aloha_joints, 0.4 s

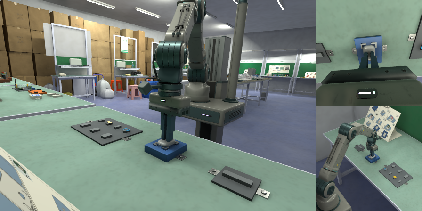R joints -22 44 3 86 -3 51 24, 594 238 47, 0 -1 -100, 3 -100 1, 7. Torso joints 466. Camera 954 540 240, -71 -67 -22, -69 72 3
[-0.391, 0.765, 0.044, 1.495, -0.046, 0.884, 0.423, 0.06, 0.466]

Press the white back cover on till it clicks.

[-0.395, 0.647, 0.048, 1.478, -0.041, 1.017, 0.424, 0.55, 0.466]
